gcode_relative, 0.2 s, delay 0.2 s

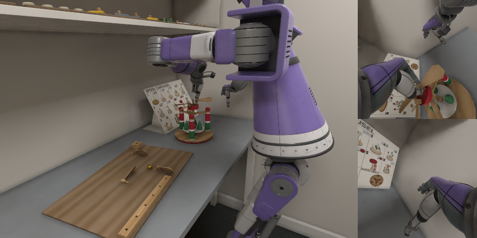R 329 -458 171, 27 -32 -91, 58 -70 42, 96, tips 15 -12 123, 21 106 124, 4 106 125, -13 107 122. L 398 -208 225, 18 3 -98, -35 94 -3, 2, tips 16 -34 124, 16 -56 126, 7 -45 63, -10 -43 56. Base. Camera -139 780 501, 53 -78 -33, -84 -55 -4

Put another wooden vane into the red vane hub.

T2 G91 G1 X-0.2 Y0.1 Z-0.9 A0.0 B0.0 C0.0 S0.0
